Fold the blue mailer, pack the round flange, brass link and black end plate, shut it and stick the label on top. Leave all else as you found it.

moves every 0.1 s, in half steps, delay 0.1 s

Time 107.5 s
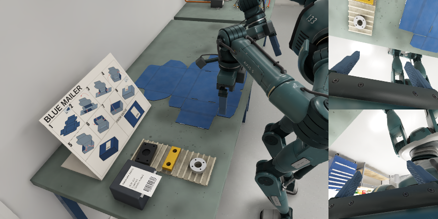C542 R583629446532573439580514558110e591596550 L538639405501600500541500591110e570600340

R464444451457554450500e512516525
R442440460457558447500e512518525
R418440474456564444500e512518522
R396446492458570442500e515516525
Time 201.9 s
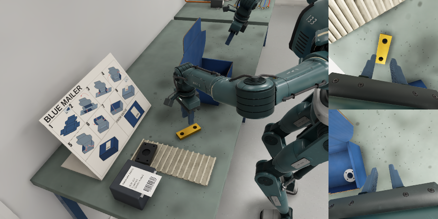C542 R564662546466593516543501590029e640604586 L506678425501600500452500588048e545602365

hold
hold
L497538500500502500496
L497576500
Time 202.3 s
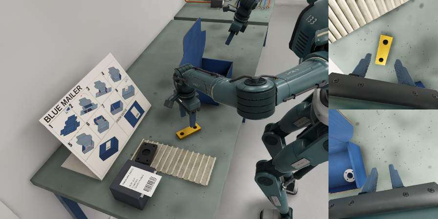C542 R564662546466593516543501590029e640604586 L506681425500600500452500588056e544603365

L500580500500500500500e489524515
L500560500e492516512
L501530501e495508509
L500510500
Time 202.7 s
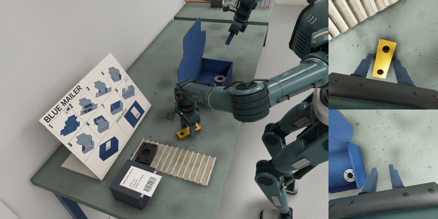C542 R564662546466593516543501590029e640604586 L506695425501600500452500588053e542608368

L500500500
L500498500500500500460
L500498500500500500460
L500500500500500500460
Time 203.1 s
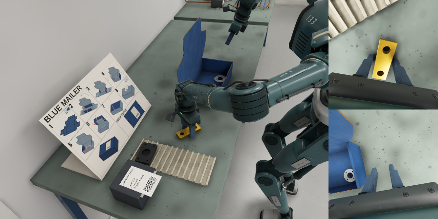C542 R564662546466593516543501590029e640604586 L506695425500600500452500588039e542608368

L500500500500500500461
hold
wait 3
L500494500500502500500
L502456504500514500500
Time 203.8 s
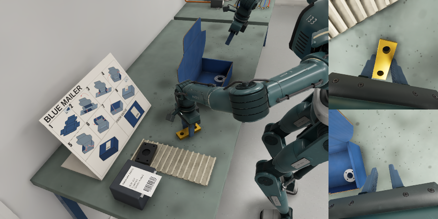C542 R564662546466593516543501590029e640604586 L506695425500600500453500588035e542607368

L503412508500528500500
L512398525500534500500
L520408543500536500500e498462511
L527424565500536500500e487464532
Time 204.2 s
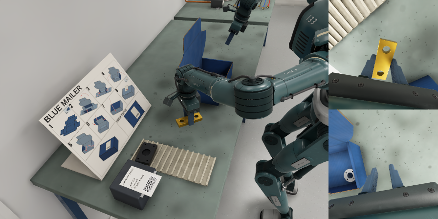C542 R564662546466593516543501590029e640604586 L508676431500600500475500597035e543601367

L533440579500536500500e482470543
L536460588500536500500e476478559
L538476595500536500500e475484566
L540488599500534500500e474490579
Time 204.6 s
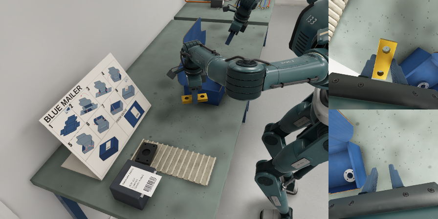C542 R564662546466593516543501590029e640604586 L516666449500600500503500600035e539596380

L540494599500534500500e478492580
L537498599501534501500e481498586
L537502599501534501500e485500587
L538516595500534500500e490508588
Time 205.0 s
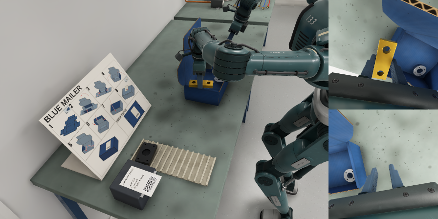C542 R564662546466593516543501590029e640604586 L525666471500600500529500596035e534595399

L535530583501532499500e494520578
L521522549501520499500e498514547
L506506514501506501500
hold
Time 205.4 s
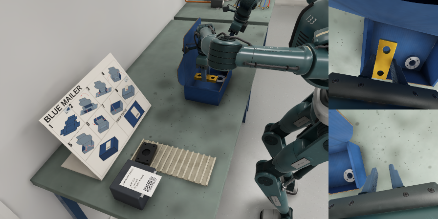C542 R564662546466593516543501590029e640604586 L530671483500600500543500590035e534597410

hold
L500496500
hold
L500496500
L499496501
hold
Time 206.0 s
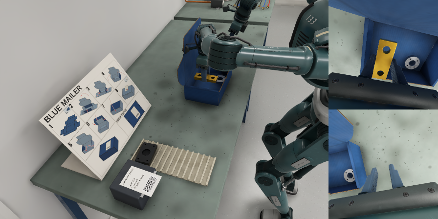C542 R564662546466593516543501590029e640604586 L530671482500600500543500590035e534597410

hold
hold
L499534499
L499570499
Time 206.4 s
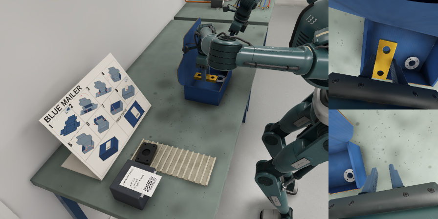C542 R564662546466593516543501590029e640604586 L529673483500600500543500590035e534599410

L499584499
L499576499e498538511
L500560497e499528510
L500544500500500500510e500518508
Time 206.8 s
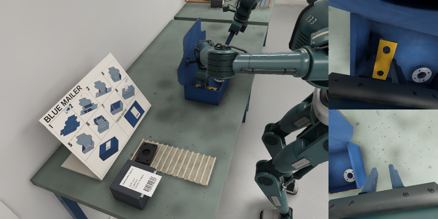C542 R564662546466593516543501590029e640604586 L529692482500600500543500590036e533608413

L501524501500500500506
hold
hold
hold
hold
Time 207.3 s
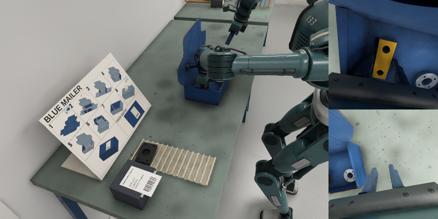C542 R564662546466593516543501590029e640605586 L529694482500600500543500590041e533609413

hold
hold
L499502499
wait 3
L506454497
L508408491
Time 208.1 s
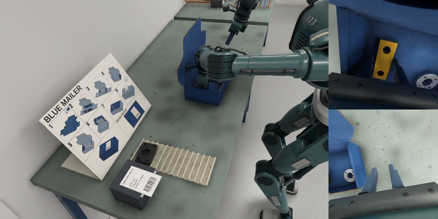C542 R564662546466593516543501590029e640605586 L529693482500600500543500590041e533607412

L509392484
L505402477500498500536e505446464
L491420459500486500500e508452450
L479442440499474499500e509468437
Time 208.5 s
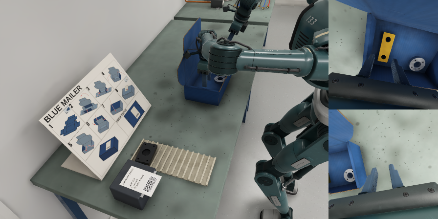C542 R564662546466593515543501590029e640604586 L530671478499600501541500591048e534596403

L471470430499468499500e510484433
L466490431500464500500
L464500429499464499500
L461502430499464499500
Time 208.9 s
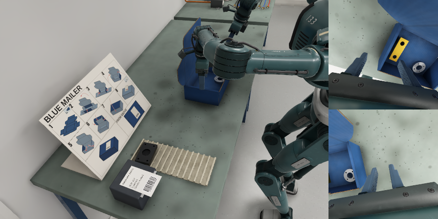C542 R564662546466593515543501590029e640604586 L524665463500600500517500599077e536594389

L459504430500464500500
L457506431500464500500e516502450
L457508434500464500500
L456508435500462500500
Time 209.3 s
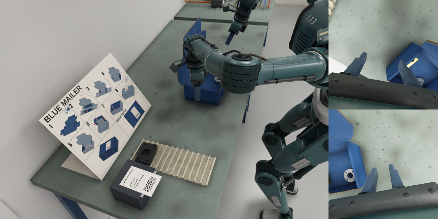C542 R564662546466593515543501590029e640604586 L514666448500600500489500599077e539595377

L450508436500462500500
L448508439500464500500
L448510441500464500500
L447510443500464500500e505502488
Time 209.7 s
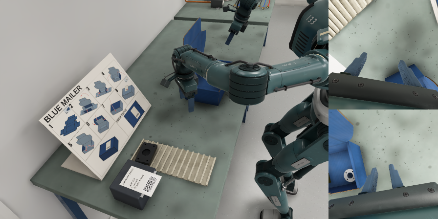C542 R564662546466593515543501590029e640604586 L503668434500600501462500592077e542598371

L444510446499464501500
L440510447499464501500
L441514446500464500500
L440512447500464500500
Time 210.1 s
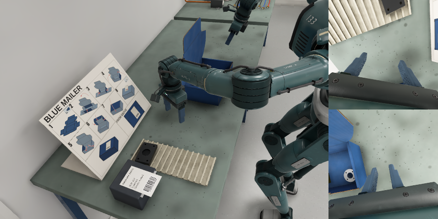C542 R564662546466593516543501590029e640604586 L489671421500600500435500576077e542600370

L440512447500464500500
L441512449500464500500
L442514447499464501500
L441512449499464501500
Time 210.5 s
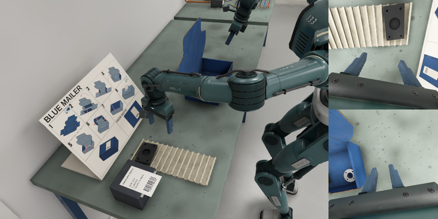C542 R564662546466593516543501590029e640604586 L477673411501600500418500558077e540603374

L440512447500464500500
L444512452500466500500
L466508469499480501500
hold
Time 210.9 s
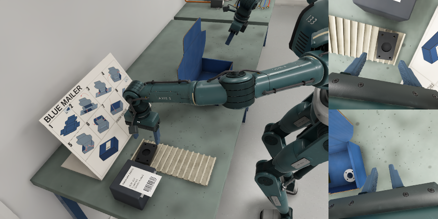C542 R564662546466593516543501590029e640604586 L465675400501600500406501535077e536608382

L499500499
hold
L499500501500500500500
hold
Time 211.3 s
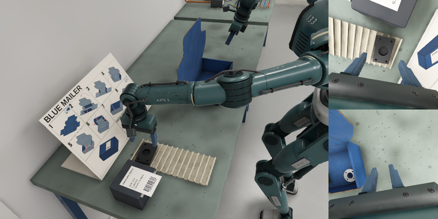C542 R564662546466593516543501590029e640604586 L464675400500600500406500534077e536608382

hold
Re499500499 L503540503500498500496e497510506
L503576506500496500500
L502578504
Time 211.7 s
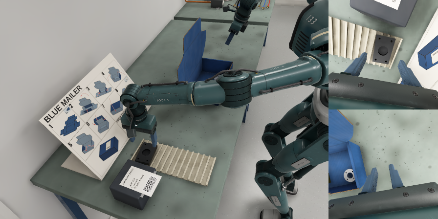C542 R564662546466593516543501590029e640604586 L465681400500600500406500533073e536611384

L500558503
L500532500
hold
hold
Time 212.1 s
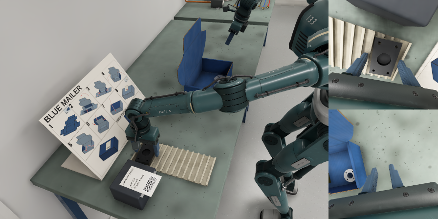C542 R564662546466593516543501590029e640604586 L465692401500600500405500533073e535616386

L500498500500500500460
L500500500500500500460
L500500500500500500460
L500500500500500500460
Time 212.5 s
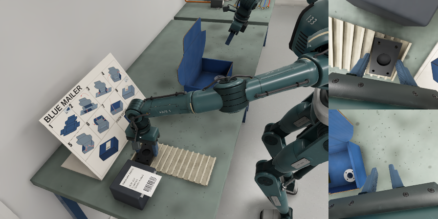C542 R564662546466593516543501590029e640604586 L465692401500600500405500533056e535616386

L500500500500500500490
L500500500500500500490
L500500500500500500490
hold
L501494501500502500500
L504460504500516500500
L512424511500530500500
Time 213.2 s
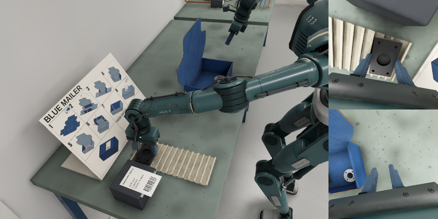C542 R564662546466593516543501590029e640604586 L465691401500600500406500535055e536614384

L528422526500536500500
L549442542500536500500e518454454
L563462555500536500500e519458458
L572474563500536500500
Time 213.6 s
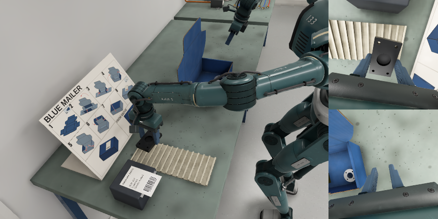C542 R564662546466593516543501590029e640604586 L473676408500600500419500559055e539603374

L578478569500536500500
L580478570501536499500
L577480570501536499500e505482494
L574482570499536499500e500482506
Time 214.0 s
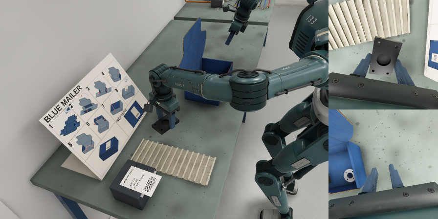C542 R564662546466593515543501590029e640604586 L490671422500600500438500579055e542599370

L573482575499536499500e496486513
L570482578501536499500e492486520
L564486581501536499500e486484536
L559490584500536500500
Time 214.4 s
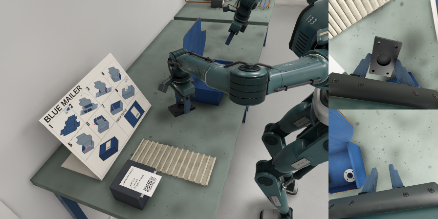C542 R564662546466593516543501590029e640604586 L506668438500600500462500593055e540596375

L555492588500536500500
L549492591500536500500
L545496593501538499500e481492574
L542498596501536499500e484492580
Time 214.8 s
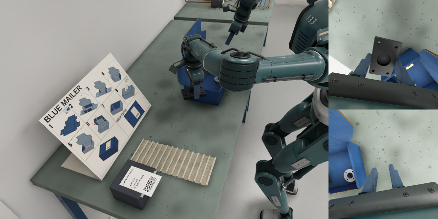C542 R564662546466593516543501590029e640604586 L518666458500600500489500599055e536594389

L538498597500536500500e487498588
L537498599500536500500e493500588
L537500599500536500500
L537506596501536501500
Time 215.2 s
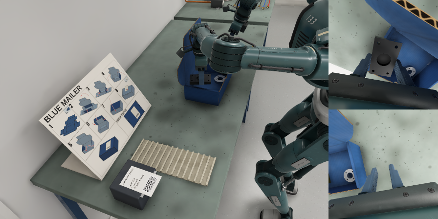C542 R564662546466593516543501590029e640604586 L526666479500600499517501598055e534595410

L537520590501536501500
L532530578500534500500
L519520547501520499500
L505506515503506500500
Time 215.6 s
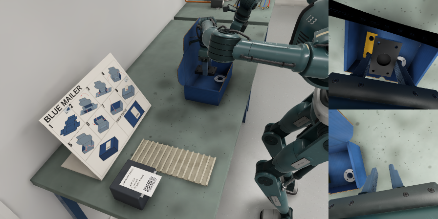C542 R564662546466593516543501590029e640604586 L534671498500600499542501591055e536599425

L500500500
hold
L500504500e501494501
L499534499
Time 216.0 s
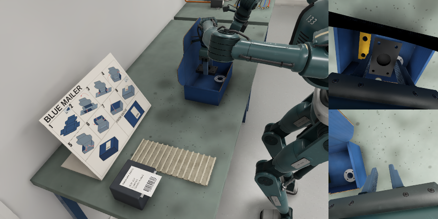C542 R564662546466593516543501590029e640604586 L534671498500600500543500590055e536599425

L497568500
L497582500
L497576500
L500562500e502528510
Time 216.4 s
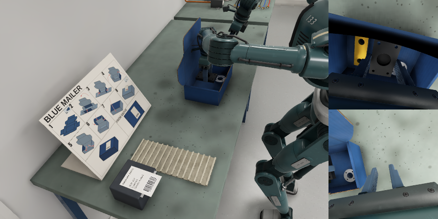C542 R564662546466593516543501590029e640604586 L534685498500600500543500590055e536608427

L500546500500500500510
L500522500500500500507
L500506500
hold
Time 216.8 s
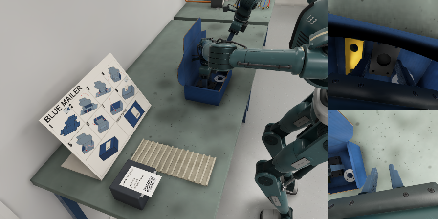C542 R564662546466593516543501590029e640604586 L534694498500600500543500590062e536611428

hold
hold
L506454497
L510410492
L514394488
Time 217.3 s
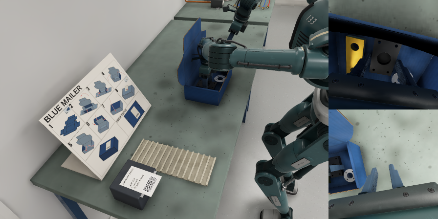C542 R564662546466593515543501590029e640604586 L534687498500600500543500590062e536606426

L515398481e500438473
L509410473501502501500e501440463
L501426463504504504513
L491448457512510508500
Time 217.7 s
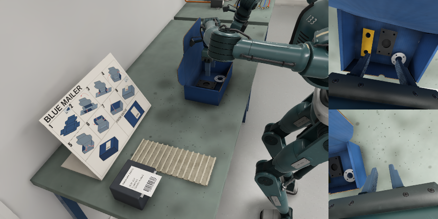C542 R564662546466593515543501590029e640604586 L537666493499600501544499590063e535594417

R496500496 L480468454520518513500
R475504471501500501500 L474480449525522514500
R451508444502500504500 L468484443525522514500
R440510432503500506500 L463488442523522516500
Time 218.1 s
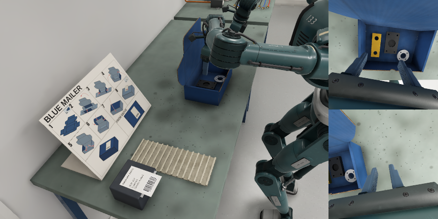C542 R558663540465592516543501590029e632604583 L531659481490597521558489581075e535593395

R443512435 L466490442523520516500e522514393
R455520445502500504500 L468488443525520514500
R467532459503498506500 L468486443525522514500
R479546475502498504500e470518483 L466488442523522516500
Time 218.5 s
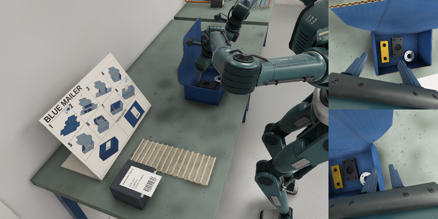C542 R548667528462591518542500591029e616607576 L524656468485590541572482567075e541598372

R490554488502500504500 L466488442523520516500
R498562496502500504500 L468490446523520516500
R501562499500498503480 L465492452523522516500
R500536500 L461492459525522514500
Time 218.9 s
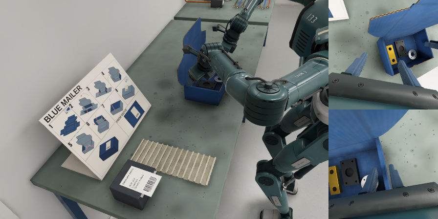C542 R547679526460590519542500591029e613613574 L517654458482580557582480553075e552604354

R500512500501500501500 L458492469525522514500
L455492481525522517500
L451494491525522517500
R501500499500500500497 L448496501525522517500
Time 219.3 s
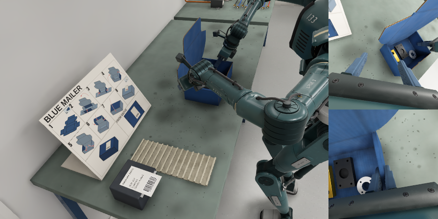C542 R546682527459589520542500591010e613614574 L508652452485565574592481535075e557609349

L445496510525522517500
L443498518526522516500
L442498525526522516500
L440498527525522517500
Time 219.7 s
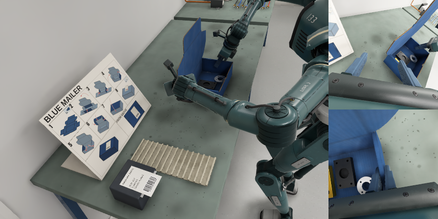C542 R547682527459589520542500591009e613614574 L495651455492548588598487516075e551616356

L440498527525522517500e460558561
Re500496500 L440498527523520516500e462566571
L443500524522518515500e465558579
L465502514516512509500e481536556
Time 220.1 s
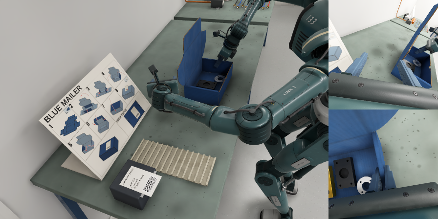C542 R547682526459589520542500591009e613614574 L482651461503530595600498498075e543628371

hold
L499500499
hold
L500500503
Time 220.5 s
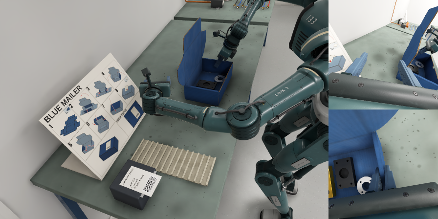C542 R547682526459589520542500591009e613614574 L479651462505526597600500494075e542630374

L511500526500502500500e498508509
L523500549500506500500e498522520
L535502551500510500500e497524521
L541500535500516500500e498512514
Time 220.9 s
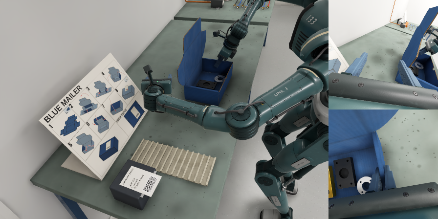C542 R547682526459589520542500591009e613614574 L483651469509526596600500491075e542633377

L552500515500524500500
L562500500500530500500
L567502501500530500500
L566500514500528500500
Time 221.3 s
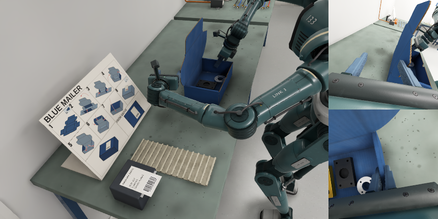C542 R547682526459589520542500591009e613614574 L495651472526526593596501473075e542635378

L562498533500524500500
L554498547500520500500
L544498559
L532498562499502499460e491500524
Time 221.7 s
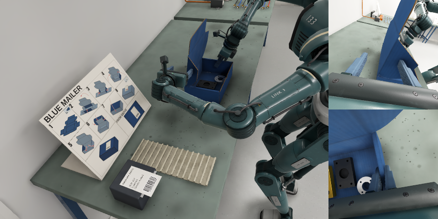C542 R547682526459589519542500591009e613614574 L507651479541526587590501457075e541636382

L519500544500500497460
R500500500500500500521 L507500525501500499460
L499502516500500500460
L499502513500498500460
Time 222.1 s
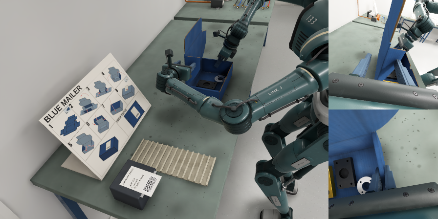C542 R547682526459589519542500591016e613614574 L510651486542526587590500456048e540636385

L501500511500498500460
L501500511500500500465
L498500511
R501492501 L499500510
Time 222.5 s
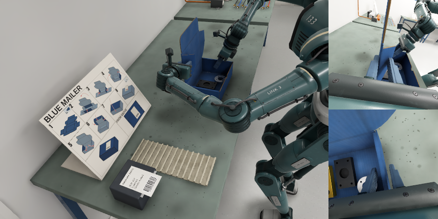C542 R547682526459589519542500591030e613614574 L510651489542526587590500457008e539636387

R511456499 L500500506
R523418499
R527404509e531448520
R526412519499498501540e541452521 L500500503
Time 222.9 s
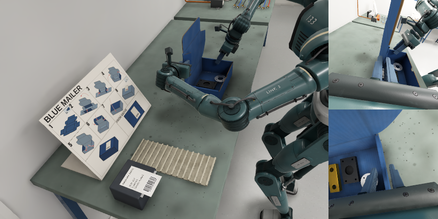C542 R550670526459589519542500591030e617606577 L510651489542526587590500456006e539636388

R521436527498488509540
R516460533498478517540
R512470541495472523533
R510476545495470523500
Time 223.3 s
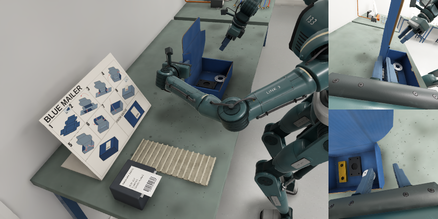C542 R555657533449585512531505595056e634604584 L510651490542526587590500456006e539636388

R509480546495472523500
R505482545495472523500
R498484544497472521500
R492488541497472521500
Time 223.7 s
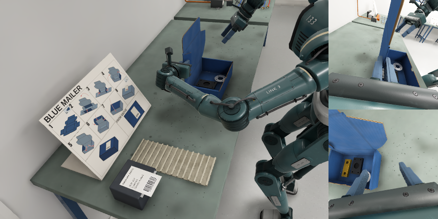C542 R556652543434575497508511599076e656607588 L510651490542526587590500456006e539636388

R486490539495470523500
R479492535495470523500
R470494532495472523500
R465496530495472523500
